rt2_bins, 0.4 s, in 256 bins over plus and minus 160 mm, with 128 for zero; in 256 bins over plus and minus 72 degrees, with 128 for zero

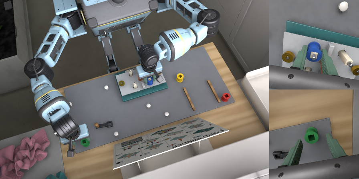R 669 -355 65, 0 0 -100, 0 -100 0, 56. L 484 33 72, 0 0 -100, 0 -100 0, 31. Base. Camera 1017 -133 1062, -45 7 -89, 30 95 -8

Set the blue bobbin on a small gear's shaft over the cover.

0 128 128 128 128 128 128 125 128 128 127 128 128 128 152 128 128 128
